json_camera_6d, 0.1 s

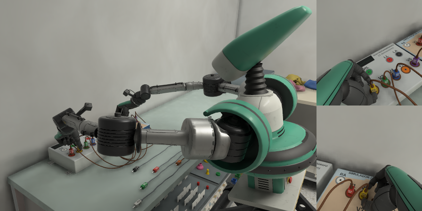R -205 86 1360, -31 95 9, -70 -29 66, 13, tips 14 27 124, 15 65 125, 6 44 74, -10 40 66, -21 39 59. L -336 165 1083, 26 79 56, 71 24 -66, 12, tips 15 -28 124, 15 -65 125, 6 -44 75, -10 -40 69, -22 -39 59. Base. Camera 1419, 2 -94 -34
{"right": {"position": [-0.205, 0.086, 1.360], "rotation": [-0.650, -0.139, -0.747, -0.695, -0.286, 0.659], "gripper": 0.013, "thumb": [0.014, 0.027, 0.124], "index": [0.015, 0.065, 0.125], "middle": [0.006, 0.044, 0.074], "ring": [-0.010, 0.040, 0.066], "little": [-0.021, 0.039, 0.059]}, "left": {"position": [-0.336, 0.165, 1.083], "rotation": [0.656, -0.565, 0.500, 0.709, 0.235, -0.665], "gripper": 0.012, "thumb": [0.015, -0.028, 0.124], "index": [0.015, -0.065, 0.125], "middle": [0.006, -0.044, 0.075], "ring": [-0.010, -0.040, 0.069], "little": [-0.022, -0.039, 0.059]}, "base": [0.000, 0.000, 0.000]}

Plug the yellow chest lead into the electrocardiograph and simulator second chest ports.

{"right": {"position": [-0.199, 0.060, 1.355], "rotation": [-0.650, -0.134, -0.748, -0.699, -0.282, 0.657], "gripper": 0.012, "thumb": [0.015, 0.028, 0.124], "index": [0.015, 0.065, 0.125], "middle": [0.006, 0.044, 0.074], "ring": [-0.010, 0.040, 0.066], "little": [-0.021, 0.040, 0.059]}, "left": {"position": [-0.339, 0.143, 1.071], "rotation": [0.656, -0.565, 0.501, 0.709, 0.233, -0.665], "gripper": 0.011, "thumb": [0.015, -0.028, 0.124], "index": [0.015, -0.065, 0.125], "middle": [0.006, -0.044, 0.075], "ring": [-0.011, -0.041, 0.070], "little": [-0.021, -0.039, 0.059]}, "base": [0.000, 0.000, 0.000]}
